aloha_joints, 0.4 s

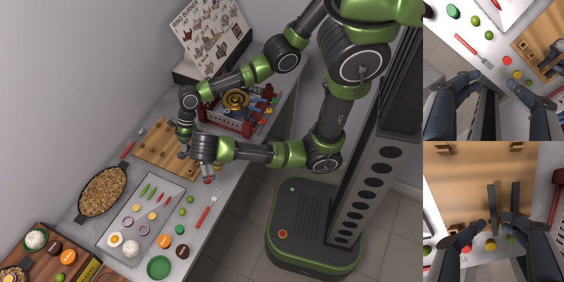R joints -36 32 52 25 -62 129, 543 150 921, -5 -14 -99, -18 -97 15, 25, tips 0 -21 145, 12 21 146, -12 21 147. L joints 22 -5 116 41 -101 108, 430 285 1011, 0 0 -100, 47 -88 0, 43, tips 0 31 145, 12 -30 147, -12 -30 147. Torso joints 786. Base. Camera 134 847 2011, 26 -54 -80, -95 -31 -9
[0.376, -0.092, 2.023, 0.709, -1.768, 1.886, 0.34, 0.000, 0.031, 0.145, 0.012, -0.030, 0.147, -0.012, -0.030, 0.147, -0.627, 0.552, 0.910, 0.434, -1.090, 2.259, 0.20, 0.000, -0.021, 0.145, 0.012, 0.021, 0.146, -0.012, 0.021, 0.147, 0.786, 0.000, 0.000, 0.000]

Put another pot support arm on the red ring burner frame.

[0.376, -0.092, 2.023, 0.708, -1.768, 1.886, 0.34, 0.000, 0.031, 0.146, 0.012, -0.029, 0.146, -0.012, -0.030, 0.147, -0.627, 0.554, 0.898, 0.440, -1.079, 2.253, 0.20, 0.000, -0.022, 0.145, 0.012, 0.021, 0.146, -0.012, 0.022, 0.147, 0.786, 0.000, 0.000, 0.000]
